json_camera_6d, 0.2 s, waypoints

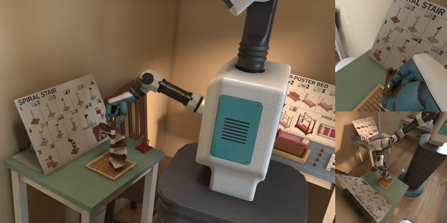R -208 49 1466, -18 98 -3, -98 -17 13, 5, tips 15 31 124, 16 59 126, 7 45 67, -10 41 60, -21 41 54. Base. Camera 872, 10 -90 -42
{"arm": {"position": [-0.208, 0.049, 1.466], "rotation": [-0.125, -0.051, -0.991, -0.976, -0.173, 0.132], "gripper": 0.005, "thumb": [0.015, 0.031, 0.124], "index": [0.016, 0.059, 0.126], "middle": [0.007, 0.045, 0.067], "ring": [-0.010, 0.041, 0.060], "little": [-0.021, 0.041, 0.054]}, "base": [0.000, 0.000, 0.000]}

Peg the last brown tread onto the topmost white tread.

{"arm": {"position": [-0.208, 0.049, 1.466], "rotation": [-0.125, -0.051, -0.991, -0.976, -0.173, 0.132], "gripper": 0.008, "thumb": [0.015, 0.029, 0.124], "index": [0.016, 0.061, 0.126], "middle": [0.007, 0.044, 0.067], "ring": [-0.010, 0.041, 0.060], "little": [-0.021, 0.040, 0.055]}, "base": [0.000, 0.000, 0.000]}
